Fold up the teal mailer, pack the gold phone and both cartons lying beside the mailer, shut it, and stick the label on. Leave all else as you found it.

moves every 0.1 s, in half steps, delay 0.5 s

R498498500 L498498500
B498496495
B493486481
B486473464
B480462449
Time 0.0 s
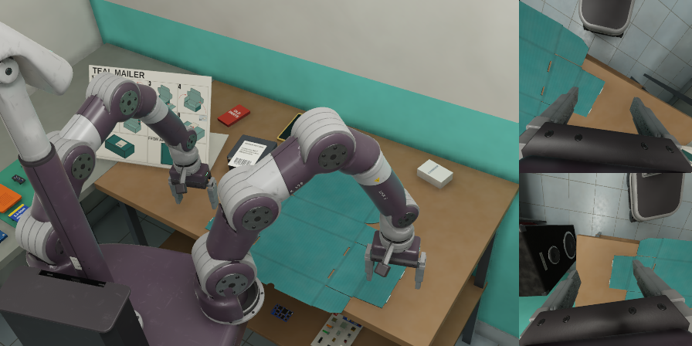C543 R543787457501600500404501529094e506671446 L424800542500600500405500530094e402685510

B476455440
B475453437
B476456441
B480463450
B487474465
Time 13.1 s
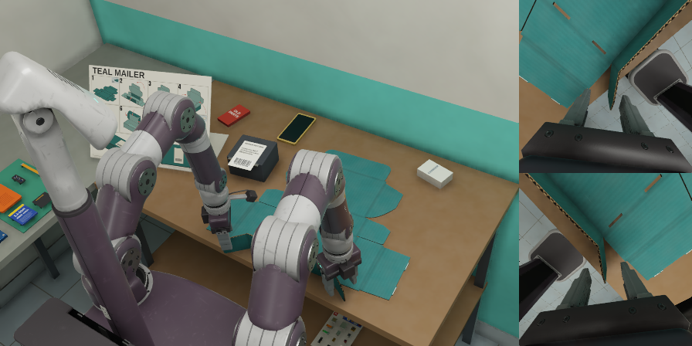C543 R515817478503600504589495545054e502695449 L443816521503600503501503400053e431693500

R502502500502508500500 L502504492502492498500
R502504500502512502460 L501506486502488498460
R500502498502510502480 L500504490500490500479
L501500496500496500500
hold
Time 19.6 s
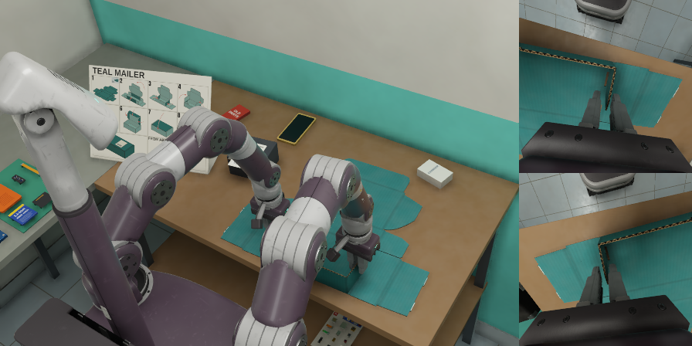C543 R527816490503600505420499560022e508701451 L476816523503600504415500553022e449700493

R551448470498498502497 L452448535499502504497
R569476463496498501500 L440476553499502504500
R582506462496498499491 L434506562499502504485
R586522461496498499500 L431522565
R586524461496498499490 L433524568499500504475
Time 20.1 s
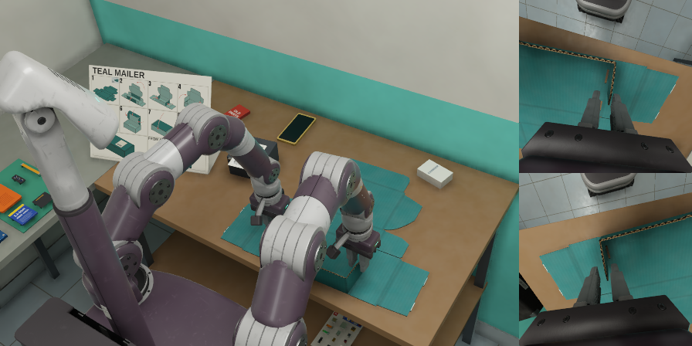C543 R527811489503600505420500559022e507698449 L476812523504600505415501553022e447696492

R584526460496498499500 L433526566499502504500
R578534459 L434534560499502504500
R565552465496500499500 L443552547501502504500
R549564471496498497500 L454566535501502504500
R526546481498498498500 L472546519
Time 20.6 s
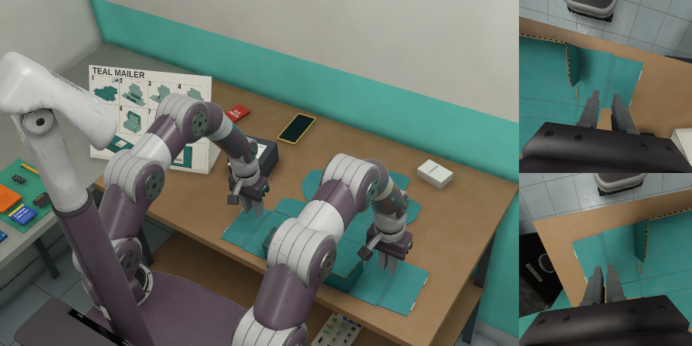C543 R546808480502600502419501558010e518697443 L460807537501600504416499555020e437695500

L489516504
hold
R498498498 L498498498
R498502500 L498502500
R495516503 L498516502
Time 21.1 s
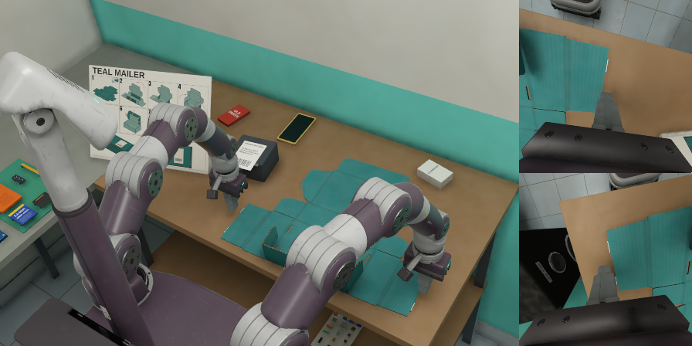C543 R566821470502600498417503556000e532712439 L444821553498600502418497557000e428710511

R491528504 L495530503
R491530504 L496532499
R491524502 L501524496
R487514505 L510512490
R484504509 L517506487
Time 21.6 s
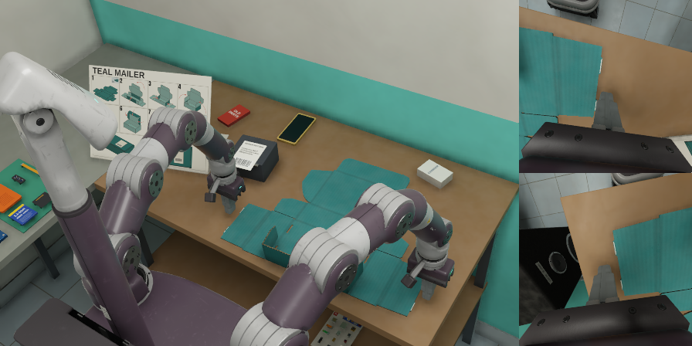C543 R566822470503600498418503556000e532712439 L443822553497600502418496557000e428711511

R486504509 L515504489
R491502504
R493496503 L505498495
R493490503 L505490495
R493480503 L506480493
